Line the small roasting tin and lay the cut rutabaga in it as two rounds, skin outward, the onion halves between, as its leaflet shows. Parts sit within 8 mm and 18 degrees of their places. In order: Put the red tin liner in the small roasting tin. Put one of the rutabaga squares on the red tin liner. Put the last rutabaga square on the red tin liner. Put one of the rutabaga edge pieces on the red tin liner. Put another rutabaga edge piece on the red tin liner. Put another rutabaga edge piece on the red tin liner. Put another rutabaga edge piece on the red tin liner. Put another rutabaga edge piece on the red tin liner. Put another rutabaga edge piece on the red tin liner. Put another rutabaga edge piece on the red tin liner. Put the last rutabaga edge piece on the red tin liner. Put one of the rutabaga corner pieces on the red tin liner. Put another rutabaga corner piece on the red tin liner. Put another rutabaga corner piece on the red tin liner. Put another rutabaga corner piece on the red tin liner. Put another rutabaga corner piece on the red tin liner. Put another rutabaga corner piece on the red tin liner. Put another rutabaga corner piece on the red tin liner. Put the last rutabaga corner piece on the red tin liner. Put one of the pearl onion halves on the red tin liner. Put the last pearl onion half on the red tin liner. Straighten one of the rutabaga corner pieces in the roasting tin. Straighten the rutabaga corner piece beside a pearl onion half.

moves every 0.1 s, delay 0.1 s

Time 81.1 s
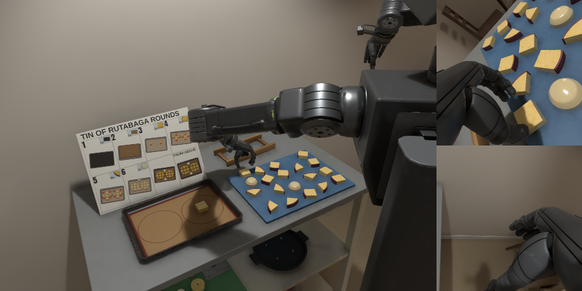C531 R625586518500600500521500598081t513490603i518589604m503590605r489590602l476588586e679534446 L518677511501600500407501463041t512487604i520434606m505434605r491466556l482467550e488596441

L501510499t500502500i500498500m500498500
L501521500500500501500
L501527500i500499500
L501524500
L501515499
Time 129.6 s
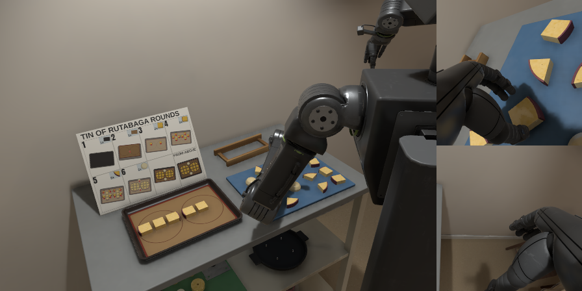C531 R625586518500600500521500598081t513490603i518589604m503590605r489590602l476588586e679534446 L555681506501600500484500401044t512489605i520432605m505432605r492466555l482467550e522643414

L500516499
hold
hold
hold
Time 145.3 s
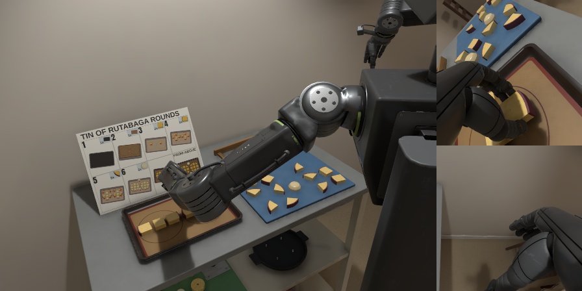C531 R625586518500600500521500598081t513490603i518589604m503590605r489590602l476588586e679534446 L482684455500600500412500452031t513482604i519439605m505438605r491465547l482465542e489610386

hold
hold
hold
hold
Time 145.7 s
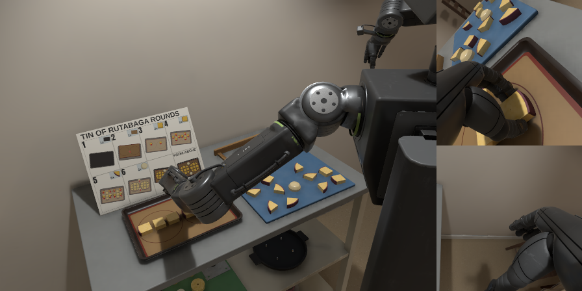C531 R625586518500600500521500598081t513490603i518589604m503590605r489590602l476588586e679534446 L482688455500600500412500452031t513482605i520438606m505438605r491464547l482465542e489612387

Lt500493498i500504499m500504499
Lt499500500i500501500m500501500
Lt500501500i500499500m500499500
L501498499t500501500i500498500m500498500
L501493499t500501500i500497500m500497500
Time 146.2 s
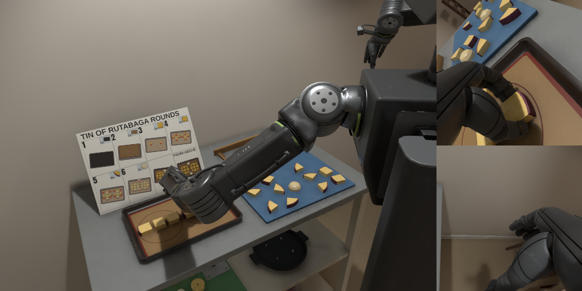C531 R625586518500600500521500598081t513490603i518589604m503590605r489590602l476588586e679534446 L482688455500600500412500452033t513484605i520438606m505438605r491464547l482465542e489612386

L501488499t500502500i500497500m500497500
L501485499t500504500i500496500m500496500r500501503l500501503
L501482499i500498500m500498500
L500478499t500502500r500501506l501502505e495488496
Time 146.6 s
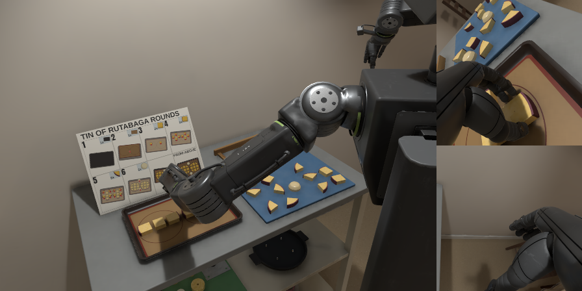C531 R625586518500600500521500598081t513490603i518589604m503590605r489590602l476588586e679534446 L482685455500600500412500452039t513486605i520434606m505434605r491464547l482465543e489610385

L500473499r500501504l500501502e494485494
L501471499r500500503l501502503
L501472499r500500502
L501479499l501501502
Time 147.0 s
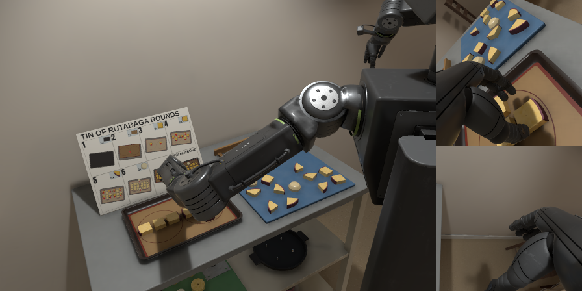C531 R625586518500600500521500598081t513490603i518589604m503590605r489590602l476588586e679534446 L482677455499600500412500452042t513488605i520433606m505433605r491466553l482467547e487606383

Lr500500502
hold
Ll500499501
Lr500501501
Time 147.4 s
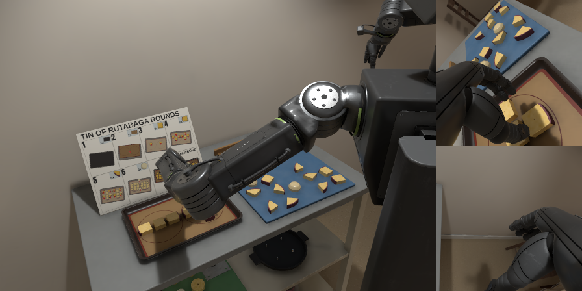C531 R625586518500600500521500598081t513490603i518589604m503590605r489590602l476588586e679534446 L482672455500600500412500452042t513488605i520433606m505433605r492466555l482468549e487604382

hold
B499502504
B497508516
B494517534
B491525551
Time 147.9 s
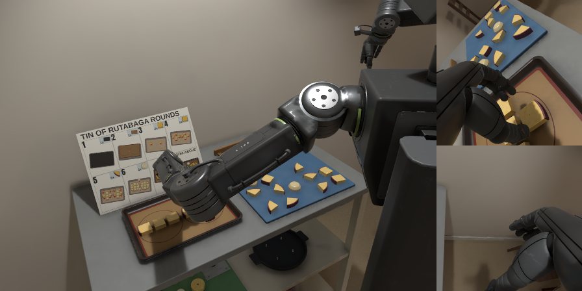C531 R620586518500600500518500598081t513490603i518589604m503590605r489590602l476588586e677534448 L479672451499600500414499449042t513488605i520433606m505433605r492467556l482467550e485604380

B489530562
B488533568
B488533568
B488530563
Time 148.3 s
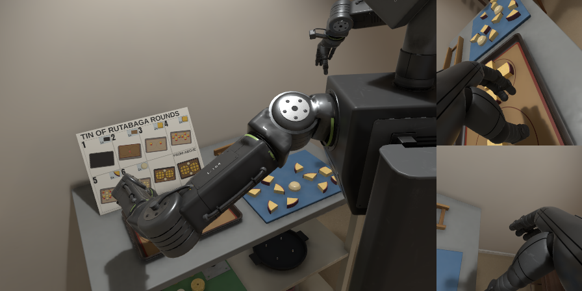C531 R585586517500600500502500600081t513490603i518589604m503590605r489590602l476588586e652534457 L456673429500600500423500437042t513488605i520433606m505433605r492467556l482467550e475604358

B490525552
B494518536
B497509518
hold
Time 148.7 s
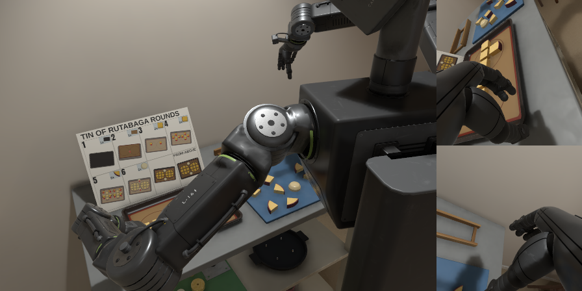C531 R551585510500600500486500599081t513490603i518589604m503590605r489590602l476588586e628534462 L438673403500600500434500425042t513488605i520433606m505433605r492467556l482467550e468604337

hold
hold
hold
hold
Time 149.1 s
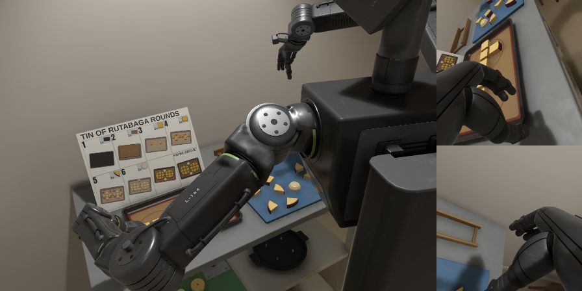C531 R552586511500600500486500599081t513490603i518589604m503590605r489590602l476588586e627534462 L439672404499600500434500425042t513488605i520433606m505433605r492467556l482467550e468604336

hold
hold
hold
L510499507500503500500t500502500i500499500m501499500
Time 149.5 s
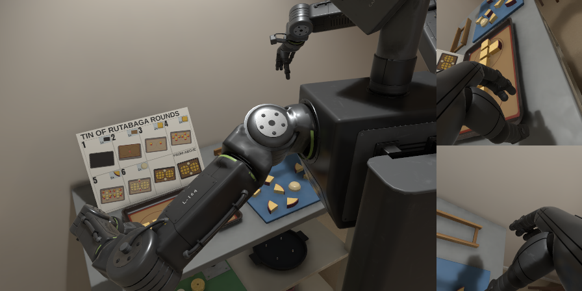C531 R551586511500600500486500599081t513490603i518589604m503590605r489590602l476588586e627534462 L438672403500600500434500425042t513488605i520433606m505433605r492467556l482467550e468604336

L519500516500506500500t500503500i500497500m501497500
L531501528500511500500
L541501538500514500500
L548501544500517500500
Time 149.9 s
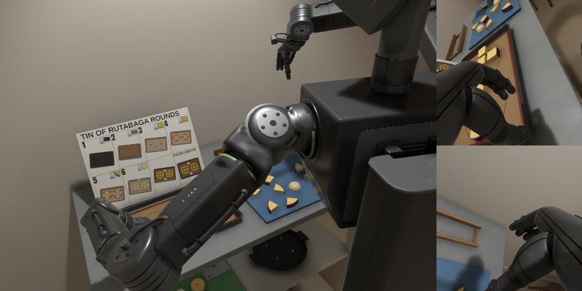C531 R551586511500600500486500599081t513490603i518589604m503590605r489590602l476588586e627534462 L443673408500600500430500429046t513490605i520431606m506431605r492467556l482467550e467605338

L551500547500518500500e481500529
L553499547501518500500e479500536
L553499547501518500500
L553499547501518499500
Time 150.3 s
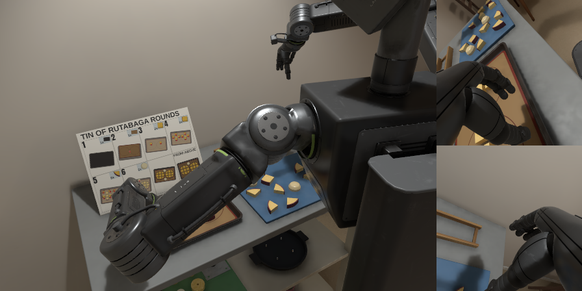C531 R551586511500600500486500599081t513490603i518589604m503590605r489590602l476588586e627534462 L459673423499600499417499444048t513491605i520431606m506430605r492467556l482467550e461605347

L552499547501518499500
L551498547501518499500
L552498547501518500500
L552498548501519500500e506529558
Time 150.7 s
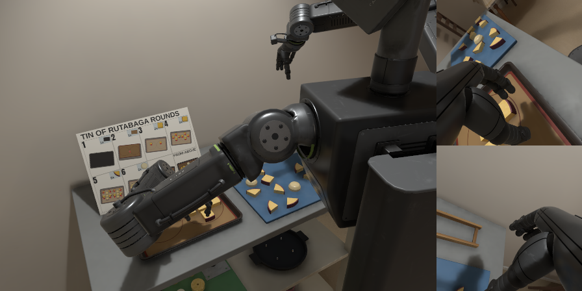C531 R551586511500600500486500599081t513490603i518589604m503590605r489590602l476588586e627534462 L478674440500600499406500465048t513491605i520430606m506430605r492467556l482467550e455607362

L553498548501519500500e509526562
L553498549501519499500e511519566
L553498549501518499500e514513569
L553499549501518500500e518508571
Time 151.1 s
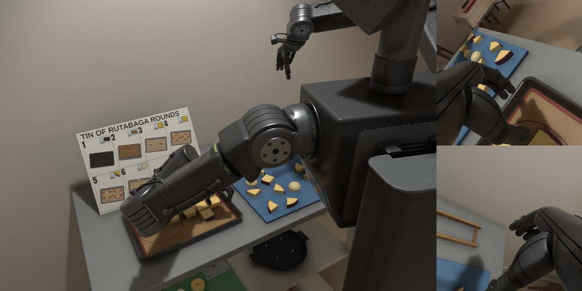C531 R551586511500600500486500599081t513490603i518589604m503590605r489590602l476588586e627534462 L495674456500600499401500486048t513491605i520430606m506430605r492467556l482467550e457615382

L553499548501518500500e522504572
L553500548501518500500e526499573
L553500547501518500500e531494573
L553501547501518500500e537490573
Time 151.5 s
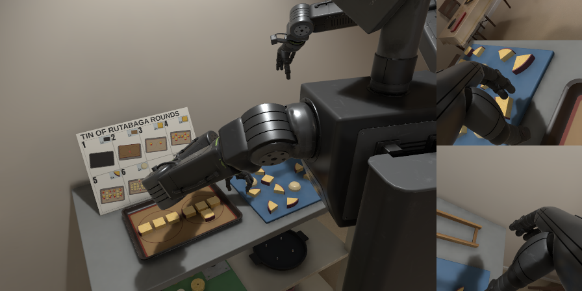C531 R551586511500600500486500599081t513490603i518589604m503590605r489590602l476588586e627533462 L509674470500600499400500504048t513491605i520430606m506430605r492467556l482467550e464618405

L552502547501518500500e544486572
L551504547501518500500e552482570
L549504545501517500500e560480566
L542503539501515501500e561481554
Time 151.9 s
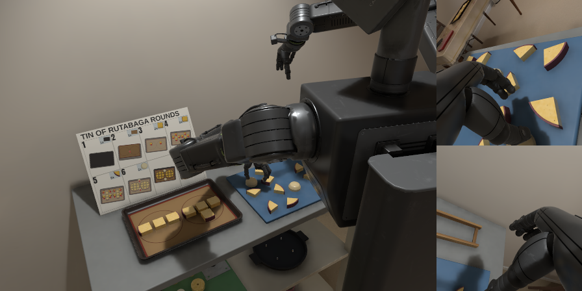C531 R551586511500600500486500599081t513490603i518589604m503590605r489590602l476588586e627533462 L526676486501600499403501524048t513491605i520430606m506430605r492467556l482467550e477614429

R501499498 L534502531502512501500e556484541
L521500518e537489525
L511499508
L503499501
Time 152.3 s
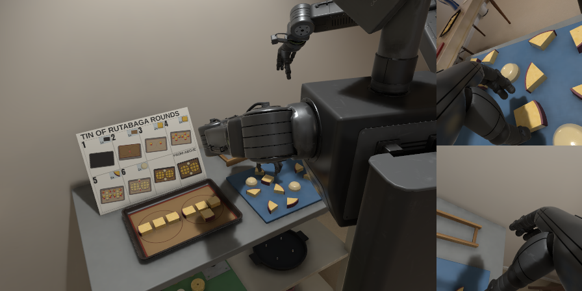C531 R552586511500600500486500599081t513490603i518589604m503590605r489590602l476588586e627533462 L539677498500600500408500539048t513491605i520430606m506430605r492467556l482467550e495608444

hold
hold
hold
hold
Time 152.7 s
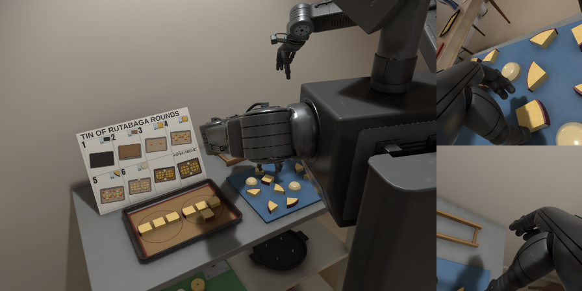C531 R551586511500600500486500599081t513490603i518589604m503590605r489590602l476588586e627533462 L539677499500600500408500539048t513491605i520430606m506430605r492467556l482467550e496608445

hold
hold
hold
L499510497
L499521496499501500500
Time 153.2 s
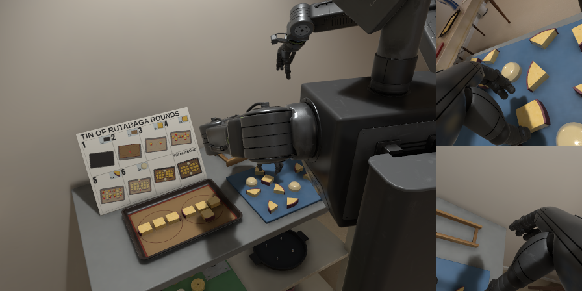C531 R551586511500600500486500599081t513490603i518589604m503590605r489590602l476588586e627533462 L539677499500600500408500539048t513491605i520430606m506430605r492467556l482467550e496608445

L499527496
L500524497
L500516498
hold
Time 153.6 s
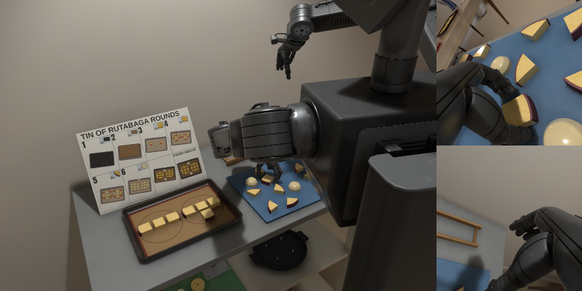C531 R551586511500600500486500599081t513490603i518589604m503590605r489590602l476588586e627533462 L539685498500600499408501540048t513491605i520430606m506430605r492467556l482467550e502611445

hold
hold
hold
Lt500494500i500505500m500506500
Lt500488500i500511500m500511500
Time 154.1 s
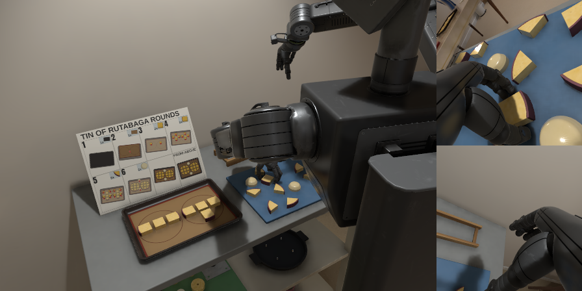C531 R551586511500600500486500599081t513490603i518589604m503590605r489590602l476588586e627533462 L539687498500600499408500540048t513491605i520431606m506430605r492467556l482467550e504612445

Lt500492500i500509500m500509500
Lt500494499i499503499m500502499r500500499
Lt501490498i499501499m499504498r500500498l500500498
Lt501485497i499504499m499506498r500500497
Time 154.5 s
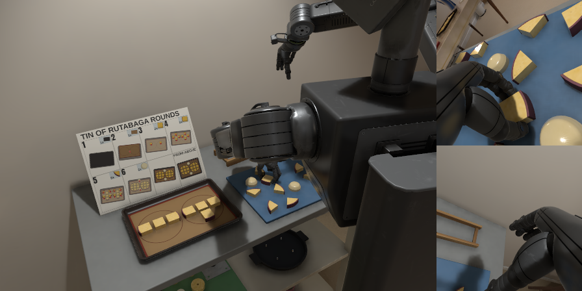C531 R551586511500600500486500599081t513490603i518589604m503590605r489590602l476588586e627533462 L539687498500600500408500540034t513484605i520439606m506437606r492467556l482467550e504612445

Lt501487497l501500498
Lt500486497i500508499m500509498r500500497l501499498
L501495498m500510498
L501489498r500500498l500500498
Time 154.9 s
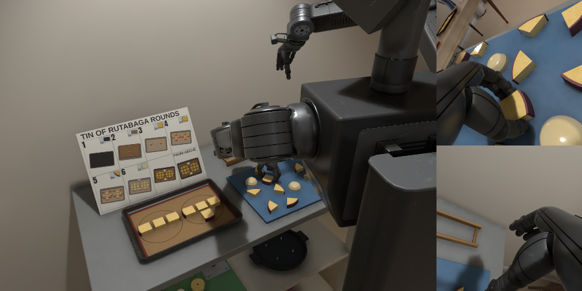C531 R551586511500600500486500599081t513490603i518589604m503590605r489590602l476588586e627533462 L539687498500600499408500540031t513481604i520438605m505437605r492467552l483466547e504612445

L500483498r500500498l500500498
L499479498
L492478494501498500500r500500498l500500498e473490496
L480478485500495500500e457487489
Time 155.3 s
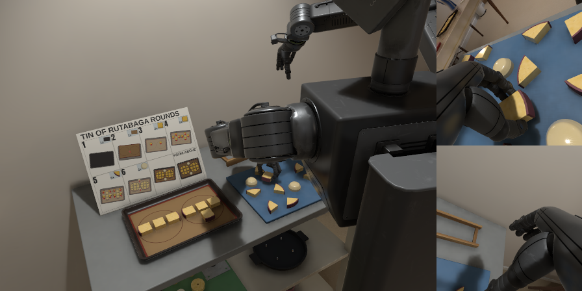C531 R551586511500600500486500599081t513490603i518589604m503590605r489590602l476588586e627533462 L538682498500600500408500540031t513482604i520439605m505438605r492467550l482466545e500610445

L465481475500490500500e440486477
L452484465500485499500t499486497r500499499l500499499e430486463
L444488460500481499500e431490452
L440491457500480499500e437492445
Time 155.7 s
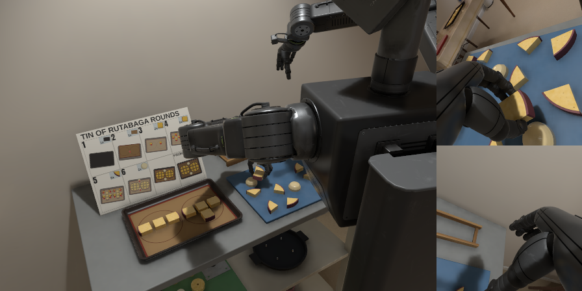C531 R551586511500600500486500599081t513490603i518589604m503590605r489590602l476588586e627533462 L527676491499600501404499529031t513482604i520439605m505438605r492466549l482466543e482606438

L439493457500480499500
L440495457499480500500r500499499
L440497458499481500500
L440498458499481500500
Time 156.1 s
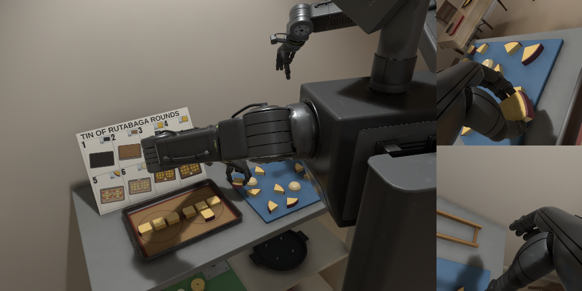C531 R551586511500600500486500599081t513490603i518589604m503590605r489590602l476588586e627533462 L507674477500600501400500506031t512482604i520440605m505438605r492465548l482465543e461602419

L440499458499481500500
L440499458499481500500
L440500458500481500500
L440501458500481500500i499506499r499499499
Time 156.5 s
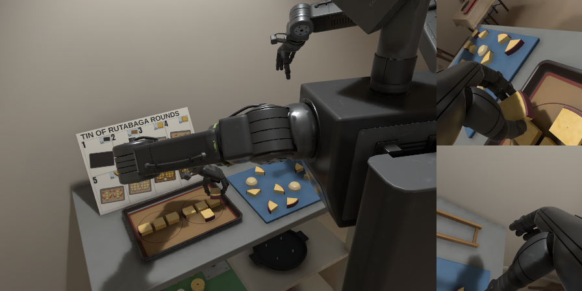C531 R551586511500600500486500599081t513490603i518589604m503590605r489590602l476588586e627533462 L487673463500600500401500484031t512482604i520440605m505438605r492465548l482465543e451596400

L441503459500481500500
L441506459500481500500
L442510460500482500500
L442514460500482501500
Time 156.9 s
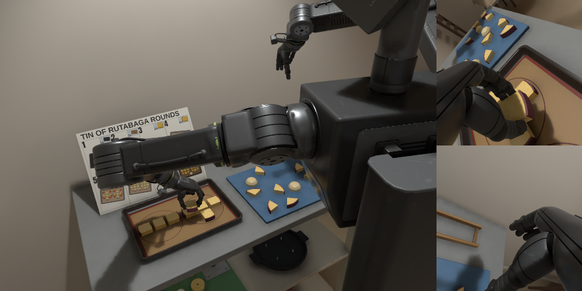C531 R551586511500600500486500599081t513490603i518589604m503590605r489590602l476588586e627533462 L470675451500600501406501465031t512482604i520439605m505438605r491464547l482465543e446588385

L448515463499484501500
L456514469499486501500
L470510478499490501500
L484506487
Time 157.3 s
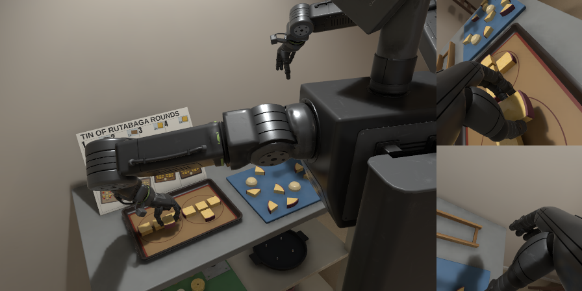C531 R551586511500600500486500599081t513490603i518589604m503590605r489590602l476588586e627534462 L452679439500600500414500448031t512482604i520439605m505438605r491464547l482465543e445584379

L494502494
hold
hold
hold
hold
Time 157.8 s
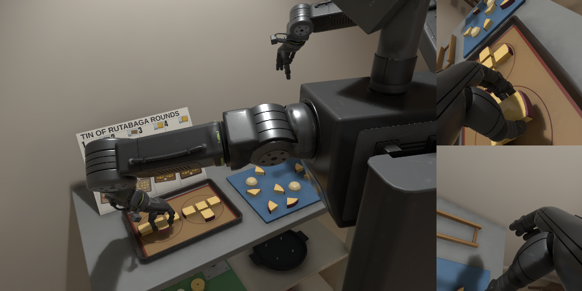C531 R551586511500600500486500599081t513490603i518589604m503590605r489590602l476588586e627534462 L447681436499600500417499444031t512482604i520439605m505438605r491464547l482465543e445583378

hold
L502498500
hold
L502499500501500500500
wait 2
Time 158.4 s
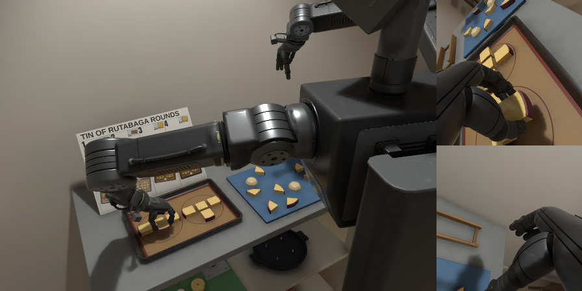C531 R551586511500600500486500599081t513490603i518589604m503590605r489590602l476588586e627533462 L447681436499600500417499444031t512482604i520439605m505438605r491464547l482465543e445583378

hold
L501506498500499499500
L501514498499498499500
L501519498
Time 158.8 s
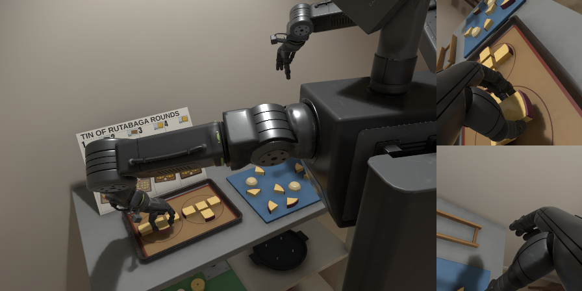C531 R551586511500600500486500599081t513490603i518589604m503590605r489590602l476588586e627533462 L447682436500600500417500444031t512482604i520439605m505438605r491464547l482465543e445584378

L501519499
L501513499e502509508
hold
hold
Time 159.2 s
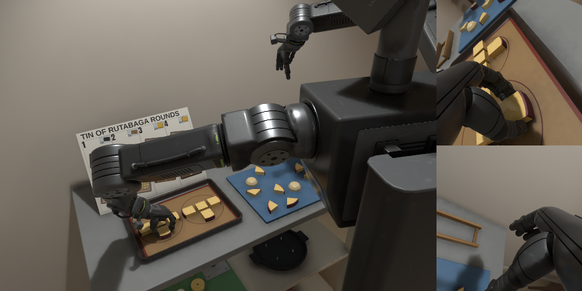C531 R551586511500600500486500599081t513490603i518589604m503590605r489590602l476588586e627533462 L447688436501600499418500443031t512482604i520439605m505438605r491464547l482465543e446589381

hold
hold
hold
L501498499t500493499i500503500m500505499
Lt501500500i500501500m500501500
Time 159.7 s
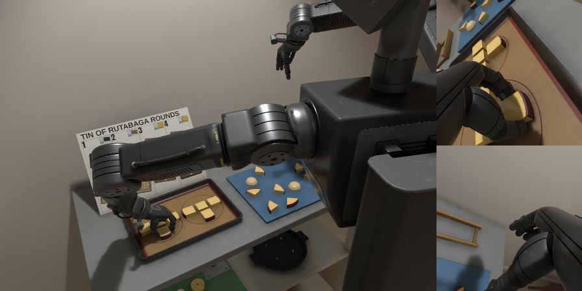C531 R551586511500600500486500599081t513490603i518589604m503590605r489590602l476588586e627533462 L447688436500600499418500443031t512482604i520439605m505438605r491464547l482465543e446588381

Lt500501500i500499500m500499500
L501497499t500501500i500498500m500498500
L501493499t500501500i500497500m500497500
L501487499t500502500i500497500m500497500
